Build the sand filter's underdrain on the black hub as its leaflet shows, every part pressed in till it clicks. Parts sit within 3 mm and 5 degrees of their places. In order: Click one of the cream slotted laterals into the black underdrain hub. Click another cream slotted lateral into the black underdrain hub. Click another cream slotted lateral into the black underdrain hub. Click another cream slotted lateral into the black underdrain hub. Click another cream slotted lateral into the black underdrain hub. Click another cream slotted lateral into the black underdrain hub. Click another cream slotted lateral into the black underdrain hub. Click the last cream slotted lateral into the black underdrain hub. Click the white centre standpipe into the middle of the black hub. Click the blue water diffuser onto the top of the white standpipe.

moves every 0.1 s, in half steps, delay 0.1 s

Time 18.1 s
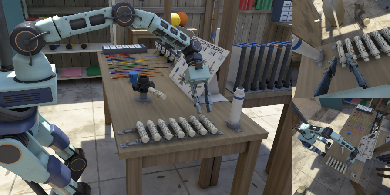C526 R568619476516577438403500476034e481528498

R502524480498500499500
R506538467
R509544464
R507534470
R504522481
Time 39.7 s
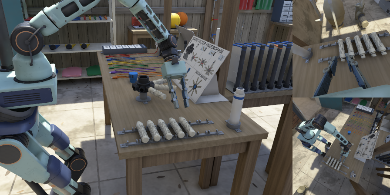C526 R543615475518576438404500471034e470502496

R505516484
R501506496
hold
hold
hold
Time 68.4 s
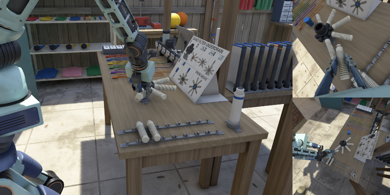C526 R502605485511585552592511462026e453479411

R464488553498536503500
R464490553499536502500
R466494554500536500500
R465496551501536498500
R466498550501536498500e475492551
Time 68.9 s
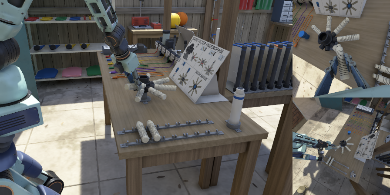C526 R493602499527586544573511433026e444472425

R466500550501536496500e477496560
R468502551500536493500
R469504547500536493500
R467506545500534493500
R467506545500534490500
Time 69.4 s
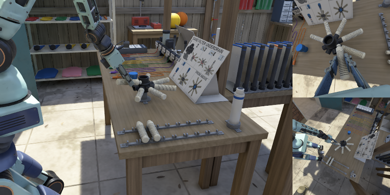C526 R484602512545583533547509412026e439472440

R470504545500534490500
R471504543498536489500
R472504542497534490500
R471506543495534489500
R470506542497534488500
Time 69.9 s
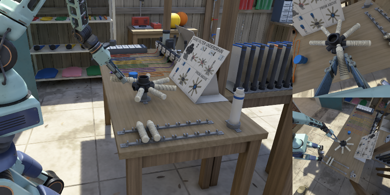C526 R476604524560578514517505402026e438479459

R466510547497534488500
R466518550495534489500
R473536547494526491500
R482552539496516492500
R494546523501508496500
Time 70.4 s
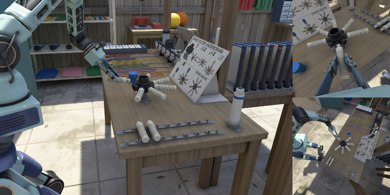C526 R467610537569572491488500401026e435495481

R503532507
R506514499
hold
hold
R500500500
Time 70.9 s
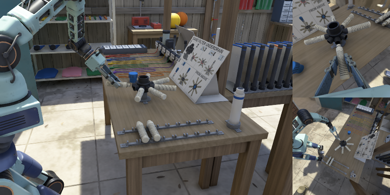C526 R467616538569571491486501401026e434502487

hold
R507500500
R513498499
R520498497
R520498497
R520500497
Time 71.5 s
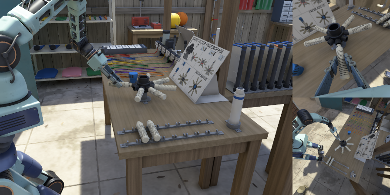C526 R471615538569572490486501401026e435502486

R522500496
R522500496
R517500497
hold
R508500499500500497500
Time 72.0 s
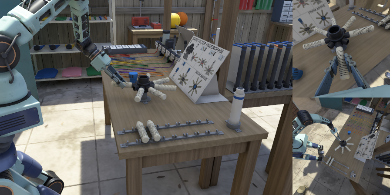C526 R474615537569572491486501401026e437502485

hold
hold
R517500497
R526500494500500500500
R536500494
R545502493
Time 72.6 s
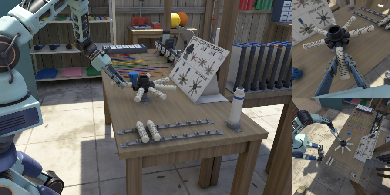C526 R475615537569572491486501401026e437502485

R547502492
R545502493
R530502497
R511502498e501510506
R503502500
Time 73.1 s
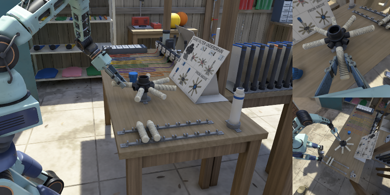C526 R475615537568573491486501401026e438501484

R496502499
R496502499
hold
hold
R496502499498502499510
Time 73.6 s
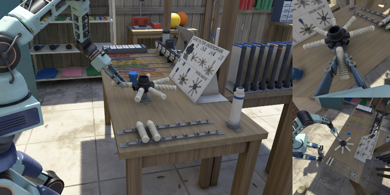C526 R475615537569571491486501401026e438502485

R494502501498502499508
hold
hold
R500490500
R500474500
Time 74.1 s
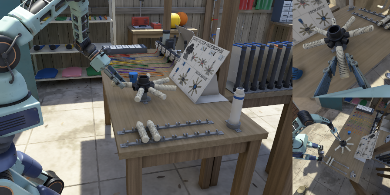C526 R474616537570571490485500401034e437503485

R504454488500502500500
R509436470500506500500
R518436448501514498500
R523454430499524494500
R526474423497532493500
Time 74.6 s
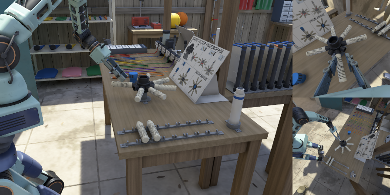C526 R476603531570571487480501402034e436493478

R526484423497536493500
R525490422497538493500
R525494422499538494500
R524498426500536497500e523502485
R526502423498536499500
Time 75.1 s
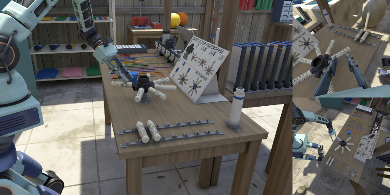C526 R483598510566567465451502413034e438489474

R525510424499536502500
R522514425500536503500
R521520426503536502500
R523526428505536504500
R522528432505534506500
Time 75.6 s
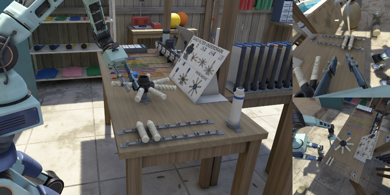C526 R490601489549568445424502435034e445491468

R522528432508534506500
R521530434511534505500
R521532434511534505500
R520534435511530505500e539512457
R520538435509526504500
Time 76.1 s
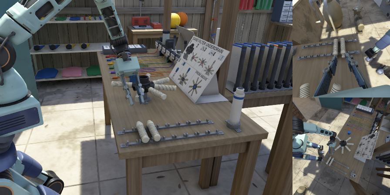C526 R496609471526574439407502463034e454493460

R515536445506518505500
R509528467503508502500
R505518484
hold
hold
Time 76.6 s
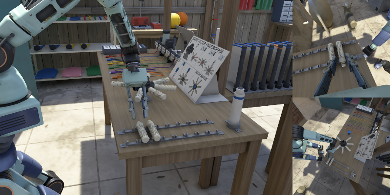C526 R499618459515578440403500476034e461496453

hold
hold
R501512491
R504526481
R507540470
R509544464
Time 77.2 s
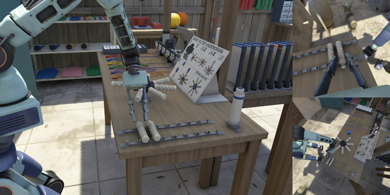C526 R500620457515578439403500476034e462497453

R507538470
R506524482
hold
R500502497
hold
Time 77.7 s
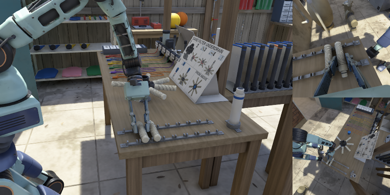C526 R501629451515578439403500476034e465501452

R500500500500500500466
hold
hold
hold
hold
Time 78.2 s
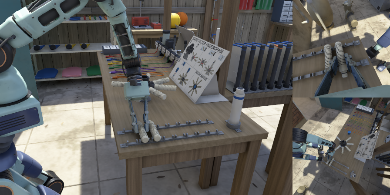C526 R501629451515578440403501476027e465501452

hold
hold
hold
R500482500
R499460502
R499432512500494500500
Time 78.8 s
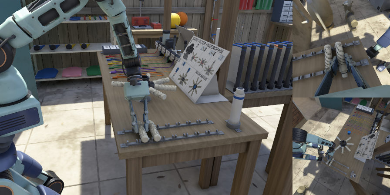C526 R501627451516578439403501476026e465500452

R499414522499486502500
R496414529498476503500
R497432532498468503500e462454487
R497446532498464503500e467462488
R497458528498464503500
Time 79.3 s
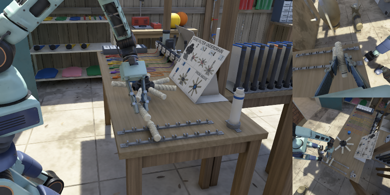C526 R501607457525578443409499459026e455486448

R496464529498464503500
R497466532498462503500
R497468535496462502500
R495472534496464502500
R495476538498464503500
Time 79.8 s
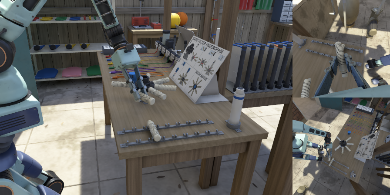C526 R499597465541578452429495430026e446477446

R495478541498464503500
R495482541496464502500
R495486541497462500500
R494488543499462502500
R493492544499464502500
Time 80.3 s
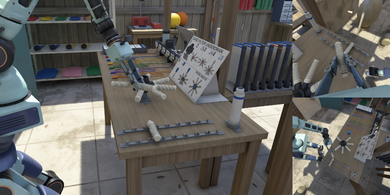C526 R498592476554577467457491410026e439473445

R494496545497464500500
R494498545497462500500
R494498545500462500500e493494490
R493498544500462500500
R494500543500464500500
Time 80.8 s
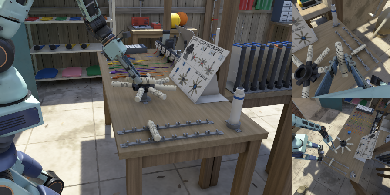C526 R496590488562577486491489401026e435470443

R494500543500464500500
R493500544500462500500
R493500544500462500500
R494498543500462500500
R494498543500464500500
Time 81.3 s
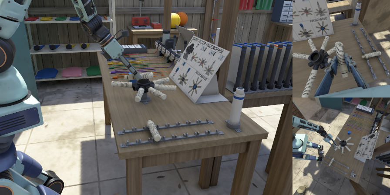C526 R494590500563577508526488404026e434469441

R494500543500464500500
R494500543502462501500
R492500541502462501500
R492498541502462501500
R494500543502462501500
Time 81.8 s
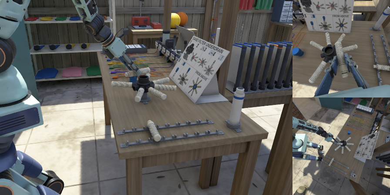C526 R492590512556577529558488419026e434469439

R494500543502462501500
R493498540502464501500
R492498541502464501500
R492498541502464501500
R492500541502462501500
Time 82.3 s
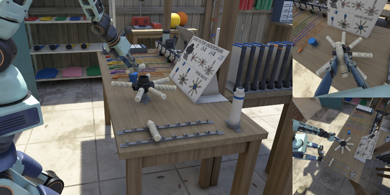C526 R490590523542578547582489444026e438470437

R493500540502462501500
R493502540502464504500
R493504540502464504500
R492506539500462503500
R493506540500462503500
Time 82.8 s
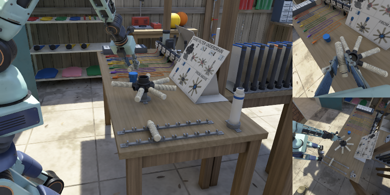C526 R488591534521578559597492476026e444474439

R495508538500464503500
R493512537500464503500
R491514536500464503500
R493516534500464503500
R493518534500464503500
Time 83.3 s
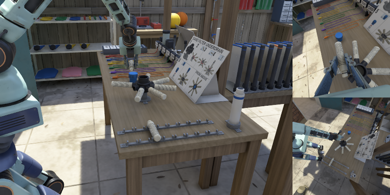C526 R486594544497579562599495511026e451482446

R494520533500464503500
R493526534500462503500
R494534535500464503500
R494546535499466502500
R497560528499472502500
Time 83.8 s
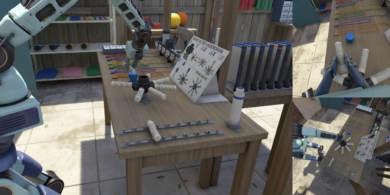C526 R484600554473578556589498545026e460497456

R500570517499480502500
R503558507502490501500
R504536498
R504514495501500498500
hold
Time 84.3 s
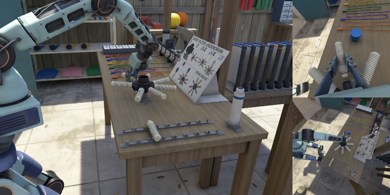C526 R484615558463578550581500559026e466513463

hold
hold
R504500495
R507500490498500499500
R509498487
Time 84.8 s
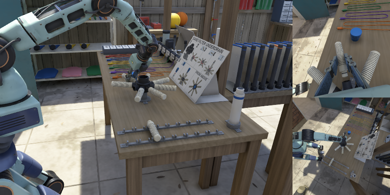C526 R484616557464579550581499559026e466513463

R511498485
R513500482
R514500481
R513500482
R509500487
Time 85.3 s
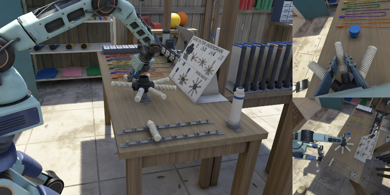C526 R487616553464579550581499559026e467512461

R505500494
hold
hold
R509500487
R515500479
R521500471
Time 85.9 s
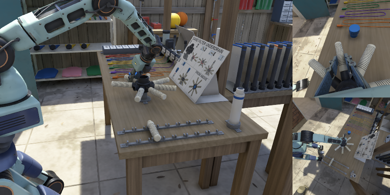C526 R488615552463578550580499560026e468512460

R527502463
R528502461
R526500464
R516500477
R507500490
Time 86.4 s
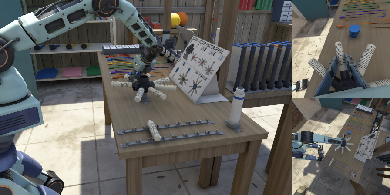C526 R488615552463578551580499560026e468513459

R501500498
R498500503
R498500503
hold
hold
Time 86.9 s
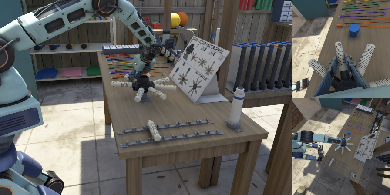C526 R488616552464579550581499559026e467512460

R498500503500500500510
R498500503500500500508
hold
hold
R500492500
R500476500
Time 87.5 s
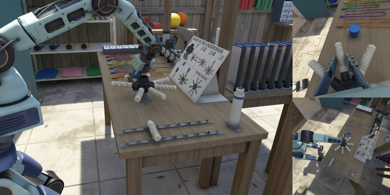C526 R488616552464579550580499559034e467512461

R501450491
R506424477499500502500
R510424453500498507500
R517442426501498513500
R522464408503496520500
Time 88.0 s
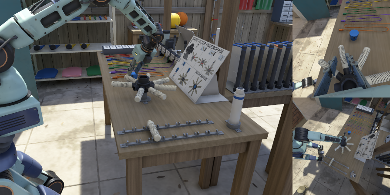C526 R489601547462578550580501560034e465503456

R524478399504496522500
R524488399505496524500
R522494398504496522500
R523498396503498520500
R523498396505500516500
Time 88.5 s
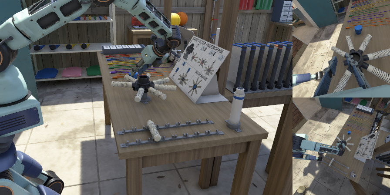C526 R495595520447568551577514562034e471504440

R523500396505502514500
R523500396503504510500
R523500400503506507500
R524498399500508503500e501498437
R525500397501512498500e495490435
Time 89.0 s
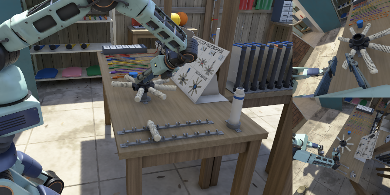C526 R502595492442560555578519560034e475506424

R527500398501514496500e486480441
R525502400499516492500e483476445
R525506400497518488500e475472445
R524516399495520486500
R524528402495522484500
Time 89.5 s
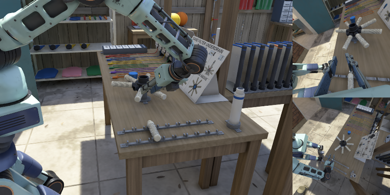C526 R509595464455563563587515548034e471500407

R524544409495524484500
R521560419495524484500
R517572436493520485500
R511576454494514491500
R506564477496508495500
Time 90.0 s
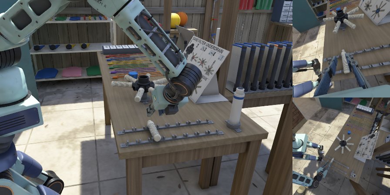C526 R515609441478571567596503528034e467499395

R502544501498504496500
R497520510
R497506508
hold
hold
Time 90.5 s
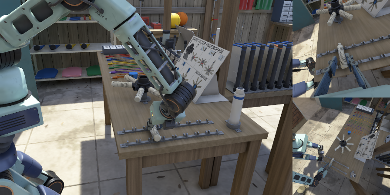C526 R516619440483572567597500524034e469503393

R500512510
R498524520
R494536533500502500500
R490542537
R492536531
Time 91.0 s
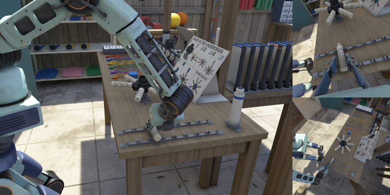C526 R515623444483572567597500524034e471506394

R495522521
R497510510
hold
hold
R500498500500500500466
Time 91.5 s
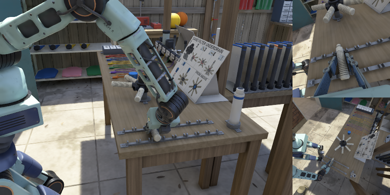C526 R514629449484572567597500523034e473509396

hold
hold
hold
hold
hold
